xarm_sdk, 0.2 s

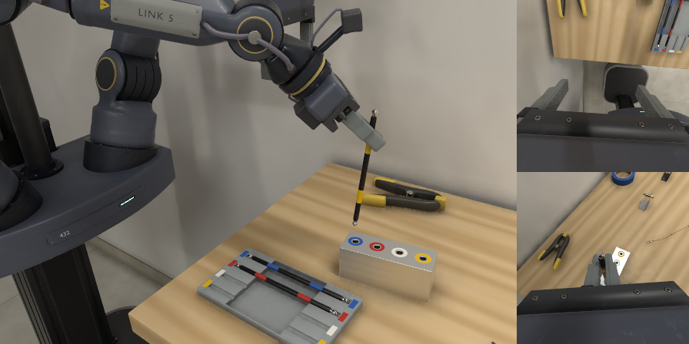R 649 174 231, 52 45 -72, 65 -76 -1, 7. L 428 286 287, 0 0 -100, 0 -100 0, 110. Camera 890 -366 487, -57 68 -46, 78 62 -6
right.set_servo_cartesian([648.6, 174.0, 231.3, -179.1, -43.8, 39.7])
right.set_gripper_position(54)
left.set_servo_cartesian([427.9, 285.5, 287.3, 179.9, 0.1, 0.0])
left.set_gripper_position(850)

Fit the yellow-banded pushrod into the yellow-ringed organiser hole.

right.set_servo_cartesian([646.9, 151.3, 231.1, -179.3, -44.9, 39.8])
right.set_gripper_position(3)
left.set_servo_cartesian([446.3, 277.0, 274.3, 180.0, -0.8, 0.4])
left.set_gripper_position(796)
